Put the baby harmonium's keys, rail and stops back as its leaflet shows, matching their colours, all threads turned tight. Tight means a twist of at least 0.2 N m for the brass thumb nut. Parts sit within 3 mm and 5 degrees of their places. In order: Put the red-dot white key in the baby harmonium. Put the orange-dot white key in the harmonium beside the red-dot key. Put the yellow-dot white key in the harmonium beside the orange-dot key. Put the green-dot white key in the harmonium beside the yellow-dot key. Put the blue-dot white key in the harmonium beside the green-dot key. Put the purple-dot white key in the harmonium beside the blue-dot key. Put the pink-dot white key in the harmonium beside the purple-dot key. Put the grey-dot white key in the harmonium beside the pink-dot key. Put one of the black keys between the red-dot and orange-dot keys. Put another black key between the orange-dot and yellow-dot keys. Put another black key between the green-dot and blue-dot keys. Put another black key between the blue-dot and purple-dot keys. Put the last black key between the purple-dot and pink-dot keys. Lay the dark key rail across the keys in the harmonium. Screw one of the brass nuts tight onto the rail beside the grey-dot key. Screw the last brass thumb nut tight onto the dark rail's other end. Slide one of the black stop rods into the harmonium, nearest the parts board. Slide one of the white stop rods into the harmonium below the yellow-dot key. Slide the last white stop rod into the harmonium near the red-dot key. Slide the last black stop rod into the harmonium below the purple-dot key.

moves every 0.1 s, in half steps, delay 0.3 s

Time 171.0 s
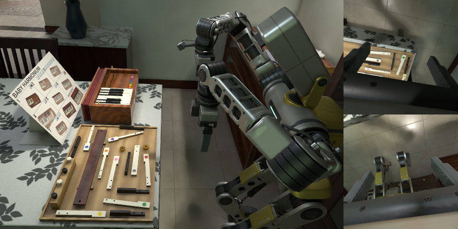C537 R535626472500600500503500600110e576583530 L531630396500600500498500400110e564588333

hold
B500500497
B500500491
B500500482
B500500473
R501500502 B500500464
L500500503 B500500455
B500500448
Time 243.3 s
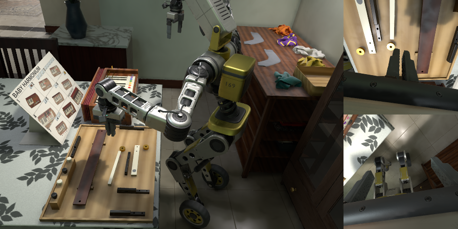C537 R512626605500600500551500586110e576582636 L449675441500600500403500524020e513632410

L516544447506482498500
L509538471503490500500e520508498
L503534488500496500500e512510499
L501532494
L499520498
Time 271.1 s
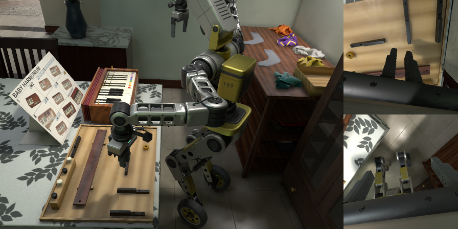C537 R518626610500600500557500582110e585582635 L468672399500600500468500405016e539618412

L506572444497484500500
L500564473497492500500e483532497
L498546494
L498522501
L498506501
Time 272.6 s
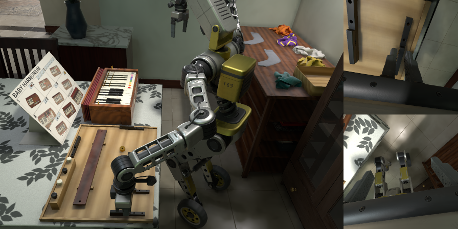C537 R518626609500600500557500582110e585582635 L472699374499600500501500400016e533629410

hold
hold
hold
L500494500
L500468500
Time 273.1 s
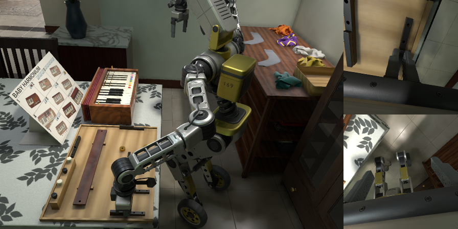C537 R518626610500600500557500582110e585582635 L472701374499600500501500400009e532629410

L499438506500504500500
L496416528502512499500e516472501
L489408553502522499500
L484414573500538500500
L480428591500552500500
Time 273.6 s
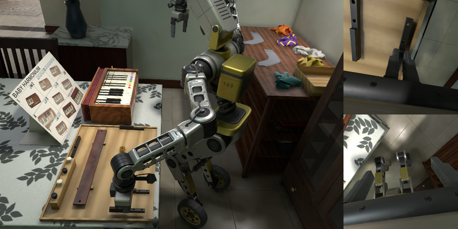C537 R518626609500600500557500582110e585582635 L472694374499600500500500400009e533626410

L478440605500558500500e504482502
L477450611502562499500e496490501
L475458612502564499500e484496499
L475464615502564499500
L474470618502562499500
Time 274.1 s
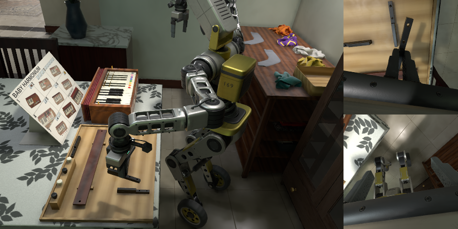C537 R518626610500600500557500582110e585582635 L467672395499600499462499408009e538618411

L474474618500562500500
L474476618500564500500e443506500
L474478618502562499500e428512503
L474482618502562499500e415512510
L474486618502562499500e410510516
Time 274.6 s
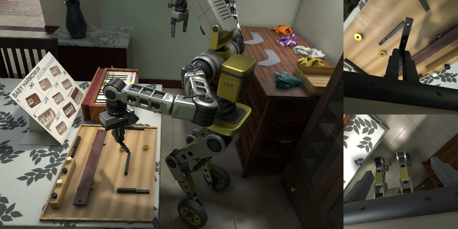C537 R518626609500600500557500582110e585582635 L460662427500600499416500446009e529616411

L474488618501562502500e400518526
L474490620501562502500
L474492620500562500500
L474496618500562500500
L473496619502562499500
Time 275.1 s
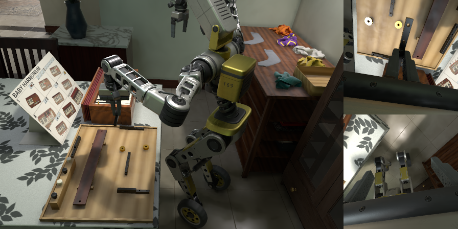C537 R518626609500600500557500582110e585581635 L452657460500600500400500503009e505620414

L473498619502562499500
L474502620500562500500
L475504619501562502500
L475508619501562502500e437498597
Re499504498 L474512620501562502500e452476594
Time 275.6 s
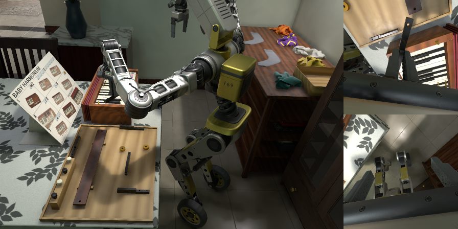C537 R518626609500600500557500582110e585581635 L444656493501600500420501560009e475626433

Re500502500 L474514618501562502500e462468594
L473520616501560502500e471476596
L473530613501550502500
L475540605501538502500
L484544576503522500500
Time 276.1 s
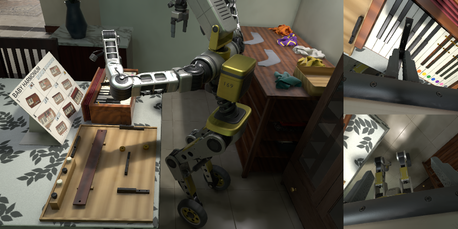C537 R518626610500600500557500582110e585582635 L437659526501600499468501595009e458625461

L490542544503510500500
L493540517
L496536505
L498520501
hold
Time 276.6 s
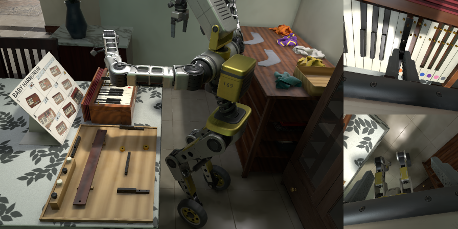C537 R518626610500600500557500582110e585582635 L432668550500600500499500600009e454626483

hold
L500504500
L502508499503500500500
L502508499
L500506500502500499500
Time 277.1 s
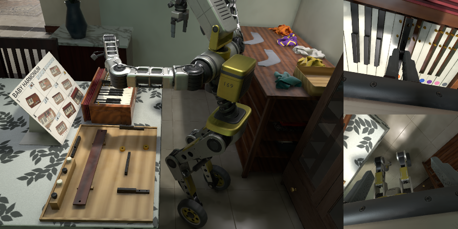C537 R518626609500600500557500582110e585582635 L431673551500600500499500600009e454628483

L500512500
L500516500
L500518500
L500518500
L500516500
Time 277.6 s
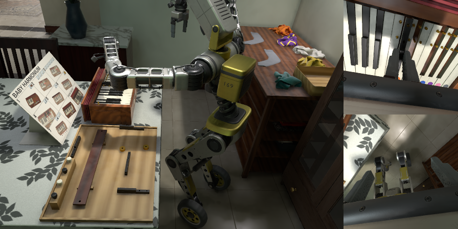C537 R518626610500600500557500582110e585582635 L431676550500600501499499600009e454629482

L500514500
hold
hold
hold
L500500500500500500510
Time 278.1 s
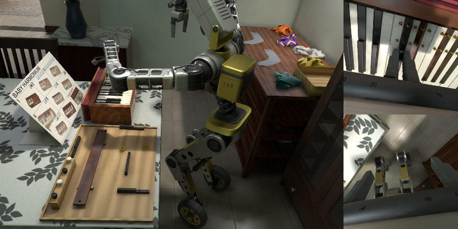C537 R518626609500600500557500582110e585582635 L431681550500600501499499600009e455631482

L500500500500500500504
hold
hold
L499484498
L499454498
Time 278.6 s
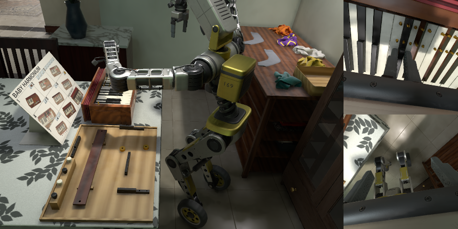C537 R518626609500600500557500582110e585582635 L431681550500600501499499600013e455632482

L496432488500496500500
L493426470500492500500
L484432445500482500504
L476442416500470500500
L471458395499458498500
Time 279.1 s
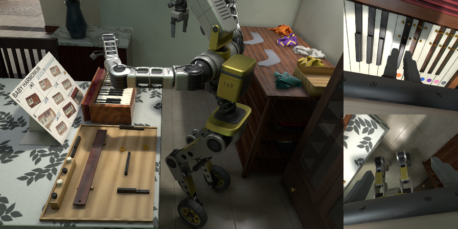C537 R518626610500600500557500582110e585582635 L431668547500600501496499600013e455626480

L467474386499450498500
L467488383499446498500
L467498383499446498500
L467506383499446498500
L467514383497444500500
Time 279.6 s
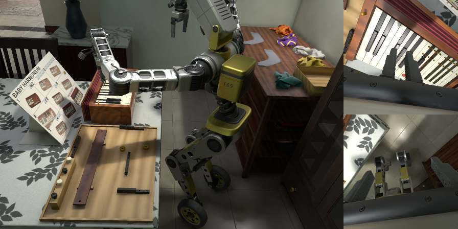C537 R518626609500600500557500582110e585582635 L424658522500600501461499592017e458623464

L465522384498444501500
L467530386498446501500
L469536389499446498500
L468544392500446500500
L469556396498446501500
